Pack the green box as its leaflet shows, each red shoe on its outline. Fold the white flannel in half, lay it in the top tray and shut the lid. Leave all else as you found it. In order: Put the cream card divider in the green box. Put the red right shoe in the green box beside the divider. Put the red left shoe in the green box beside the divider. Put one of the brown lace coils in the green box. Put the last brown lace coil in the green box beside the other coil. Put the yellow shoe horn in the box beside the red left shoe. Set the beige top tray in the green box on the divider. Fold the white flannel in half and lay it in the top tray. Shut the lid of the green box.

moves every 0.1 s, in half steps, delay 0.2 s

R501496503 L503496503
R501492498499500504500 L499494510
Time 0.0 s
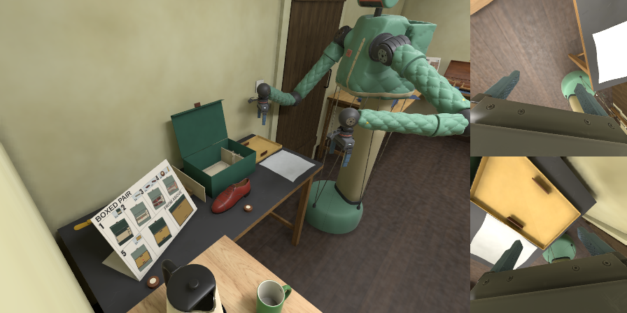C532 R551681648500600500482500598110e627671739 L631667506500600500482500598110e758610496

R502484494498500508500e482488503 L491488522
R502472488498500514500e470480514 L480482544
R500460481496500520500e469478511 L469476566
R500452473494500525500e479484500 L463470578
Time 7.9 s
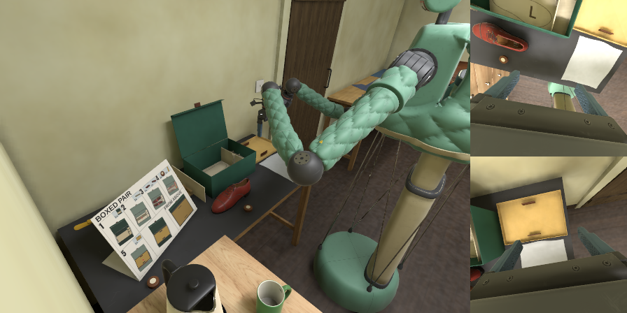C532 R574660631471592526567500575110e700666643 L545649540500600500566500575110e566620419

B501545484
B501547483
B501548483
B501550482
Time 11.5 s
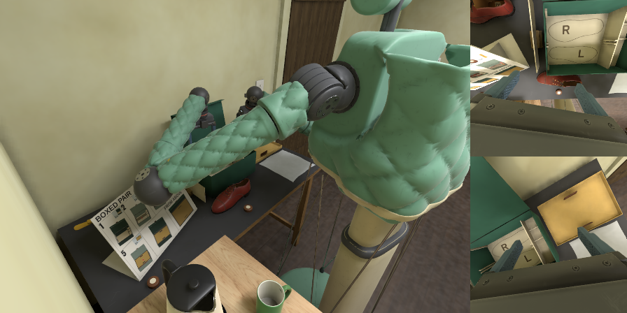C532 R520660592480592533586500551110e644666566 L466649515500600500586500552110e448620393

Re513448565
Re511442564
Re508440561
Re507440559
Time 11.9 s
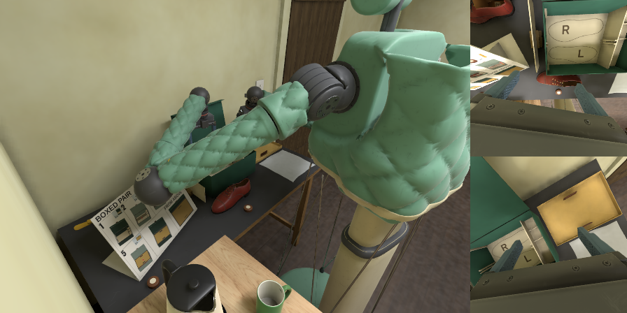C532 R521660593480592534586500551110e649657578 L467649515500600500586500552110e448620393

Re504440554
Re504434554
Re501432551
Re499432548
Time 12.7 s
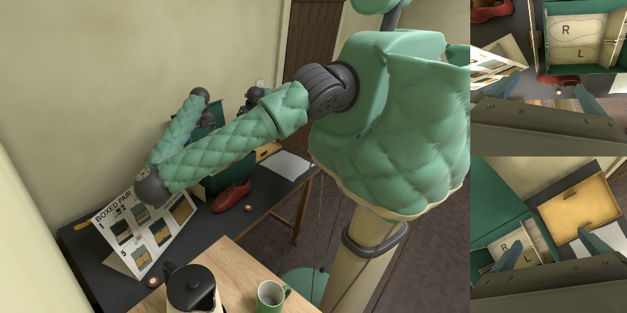C532 R521660593480592534586500551110e653630602 L466649515500600500586500552110e448620393

Re487428534
Re484424531
Re483428526
Re482428524
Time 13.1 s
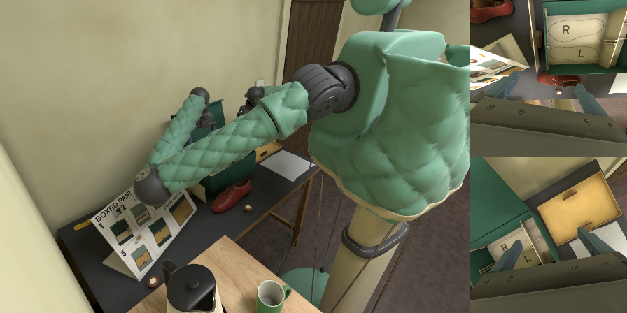C532 R521660593480592534586500551110e653614610 L466649515500600500586500552110e448620393

Re478424522
Re475424519
Re474422517
Re472420514
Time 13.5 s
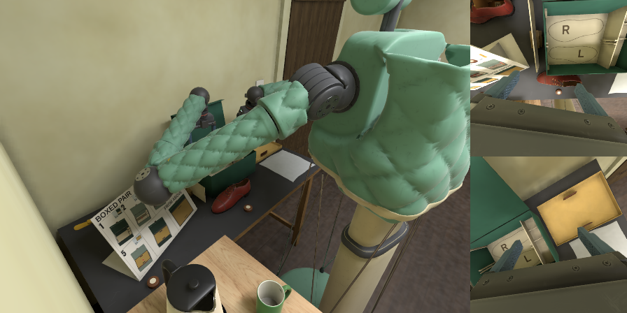C532 R521660593480592534586500551110e650598616 L466649515500600500586500552110e448620392

Re470424509
Re473438506
hold
R504498499
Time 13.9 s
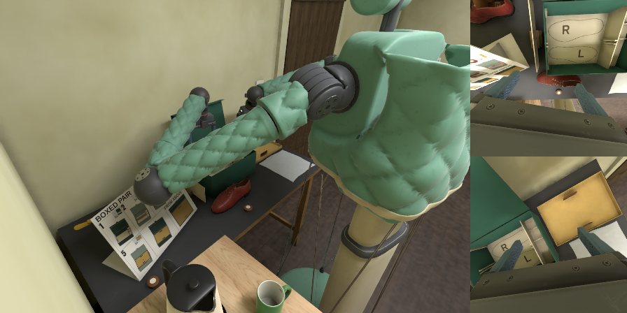C532 R521660593480592534586500551110e646580619 L466649515500600500586500552110e448620392

hold
hold
hold
Le499498508
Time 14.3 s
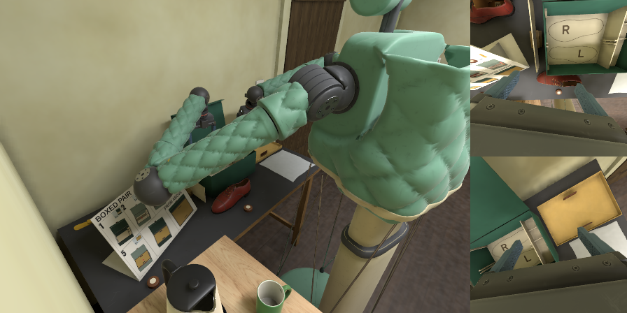C532 R521660593480592533586500551110e645576620 L466649515500600500586500552110e448620393

Le487476507
Le479458506
Le477456505
Le479456508
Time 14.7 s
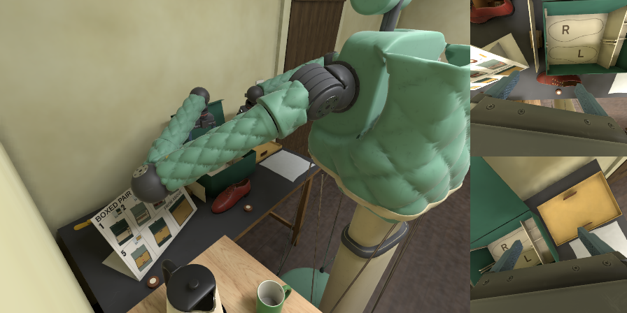C532 R521660593480592533586500551110e645576620 L466649515500600500586500552110e447617392

L504496499e481458509
Le482460509
Le484464510
Le486466510
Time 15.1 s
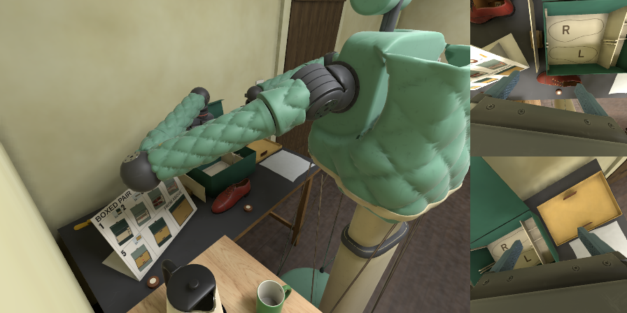C532 R521660593480592533586500551110e645576620 L466649515500600500586500552110e442606391

Le486468510
Le488470511
Le489474513
Le490474512
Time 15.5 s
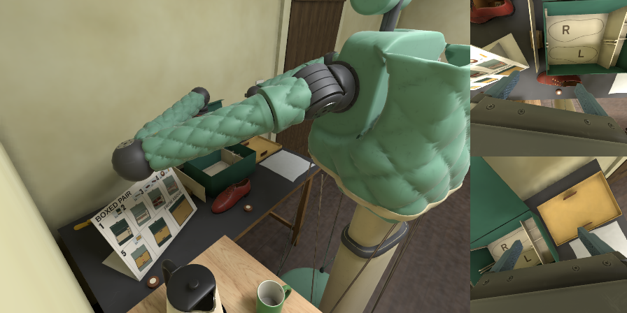C532 R521660593480592533586500551110e645576620 L466649515500600500586500552110e439597391

Le490474512
Le491478514
Le491478514
Le491478514
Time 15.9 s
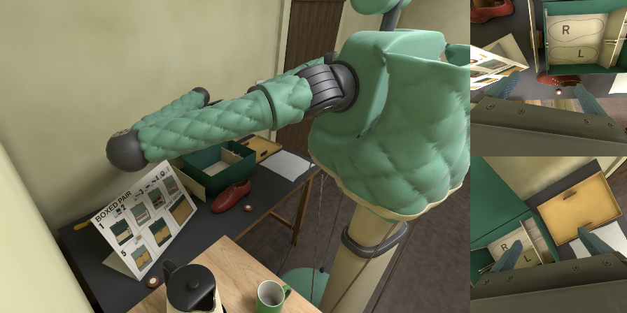C532 R521660593480592533586500551110e645576620 L466649515500600500586500552110e436589392

Le491476514
Le493480517
Le493482515
Le493480515
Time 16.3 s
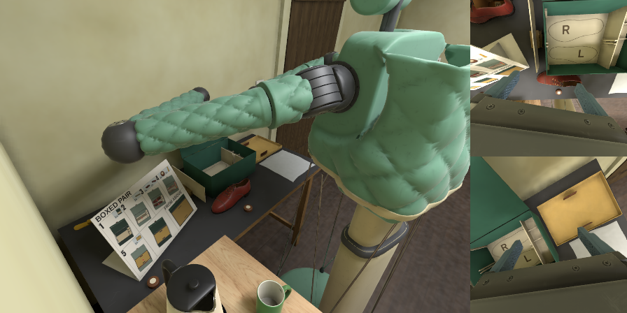C532 R521660593480592533586500551110e645576620 L466649515500600500586500552110e435583393

Le493480515
L503496499e493480515
Le494484513
Le493478515
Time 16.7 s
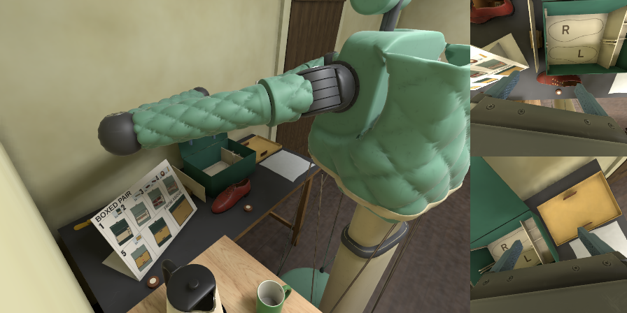C532 R521660593480592533586500551110e645576620 L467649515500600500586500551110e434577394

Le494478519
Le494478519
hold
hold
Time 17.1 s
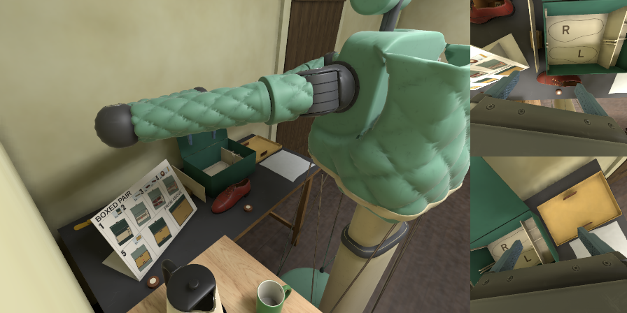C532 R521660593480592533586500551110e645576620 L466649515500600500586500552110e433572394

hold
L496512499500498500500
L485528500500494500460e498508514
L473552500500490500460e497510516
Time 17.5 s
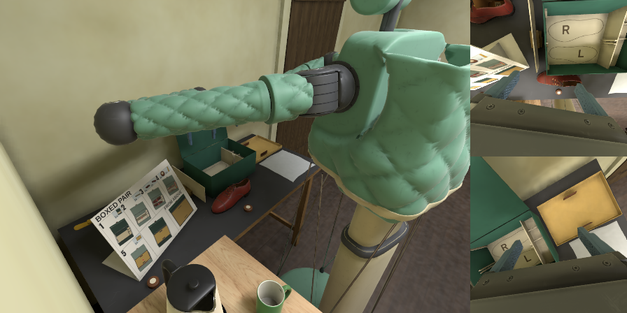C532 R521660593480592533586500551110e645576620 L466649515500600500586500552110e433570395

L460570502500488500460
L453584502500486500460
L453588502499484502466
L453592502501484503500
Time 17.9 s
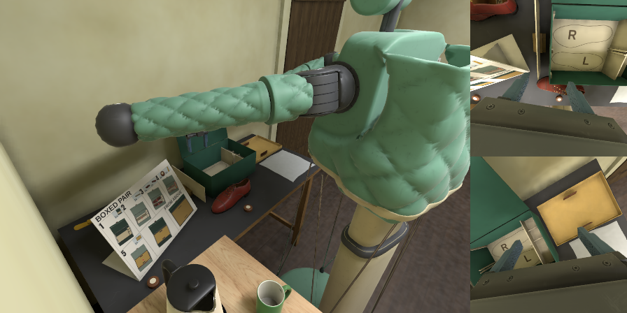C532 R521660593480592533586500551110e645576620 L459662515501600500582500558070e433572396

L455588503502484501500
L458586501502484501500e498528533
L464580501499486502500e497526537
L477564501499490502500
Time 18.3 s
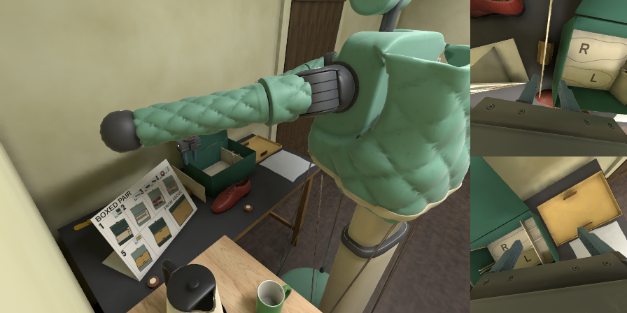C532 R521660593480592533586500551110e645576620 L450680516501600500575500566040e433578399

L490542499502494501500
L498518499
hold
hold
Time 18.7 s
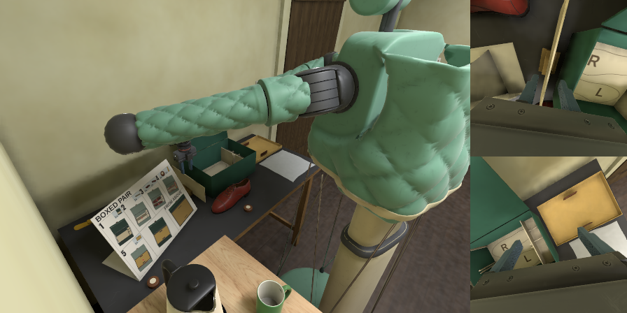C532 R521660593480592533586500551110e645576620 L443695516501600500569500572040e433582403

hold
L500510500
L500526500
L502542501
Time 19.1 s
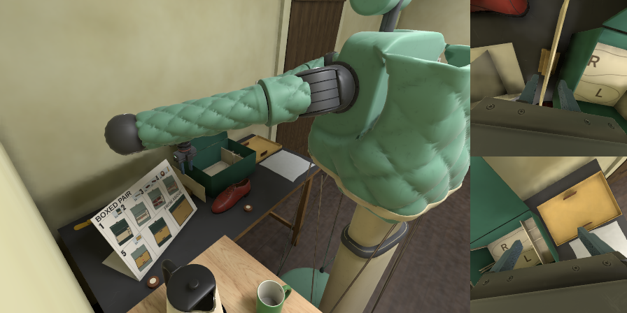C532 R521660593480592533586500551110e645576620 L443695516500600500569499572040e433582403

L502550501
L503546499
L503532499
L503516499499500502500
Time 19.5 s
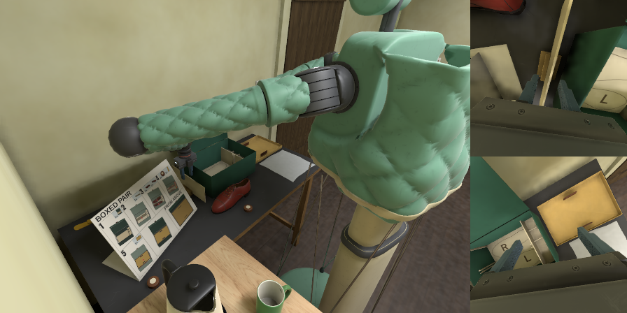C532 R521660593480592533586500551110e645576620 L443705516500600500569500572040e433586406

hold
hold
L504496499500500500460
hold
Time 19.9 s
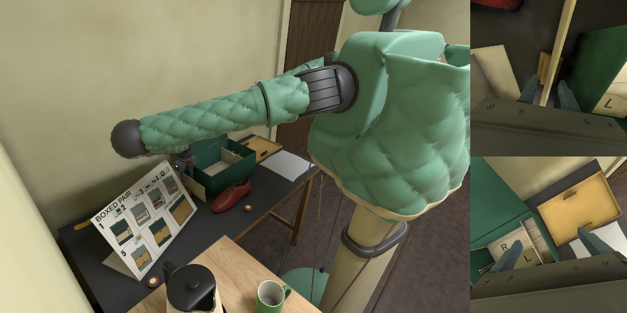C532 R521660593480592533586500551110e645576620 L443709516500600500569500572040e433588407

L503496499
hold
hold
hold
hold
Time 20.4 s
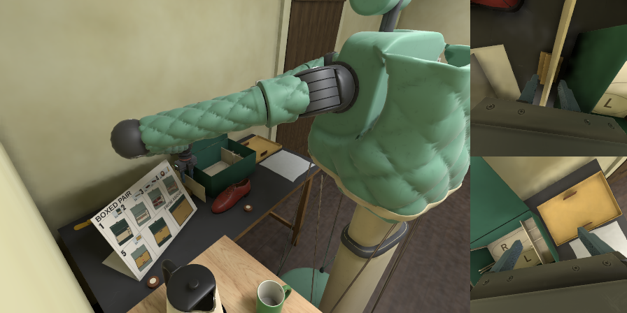C532 R521660593480592533586500551110e645576620 L443709516500600500569500572040e433588407

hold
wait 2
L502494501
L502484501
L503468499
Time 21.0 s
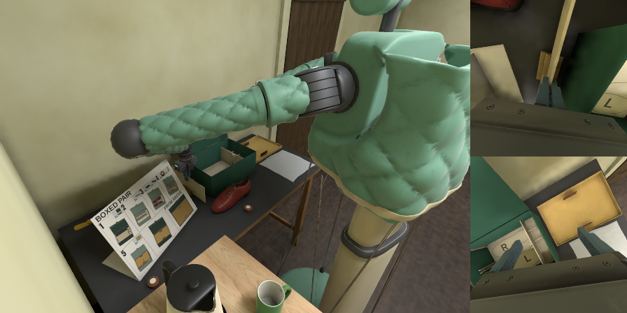C532 R521660593480592533586500551110e645576620 L443709516500600500569500572003e433588407

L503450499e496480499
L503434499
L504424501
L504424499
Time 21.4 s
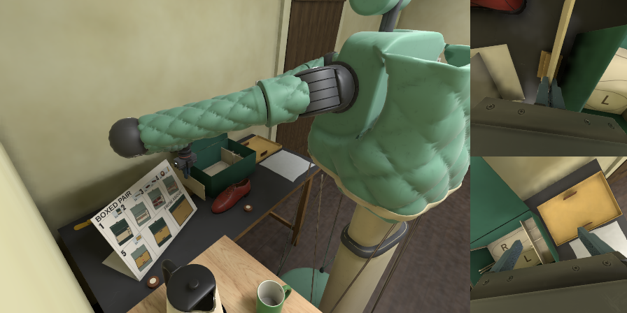C532 R521660593480592533586500551110e645576620 L443703516500600500569500572004e433586405

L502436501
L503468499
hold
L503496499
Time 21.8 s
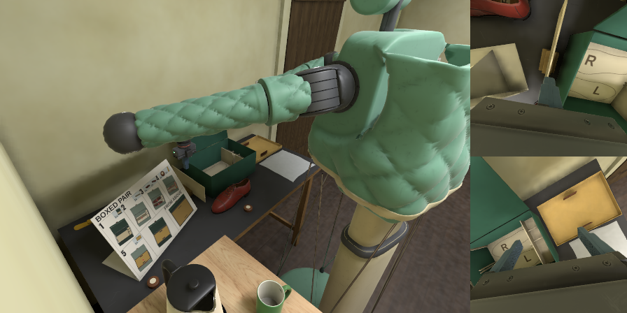C532 R521660593480592533586500551110e645576620 L443689516500600500569500572000e433580401

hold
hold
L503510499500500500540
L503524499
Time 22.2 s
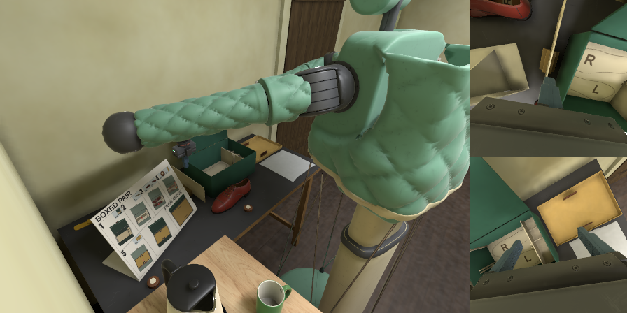C532 R521660593480592533586500551110e645576620 L443688516500600500569500572000e433580401

L503532499
L502530501
L503520499500502500500
hold
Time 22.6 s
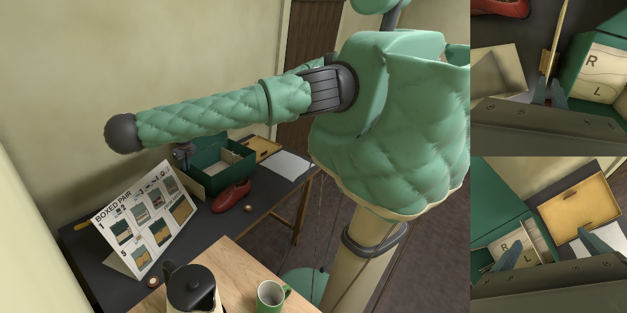C532 R521660593480592533586500551110e645576620 L443691516500600500569500572012e433582402

hold
hold
hold
hold
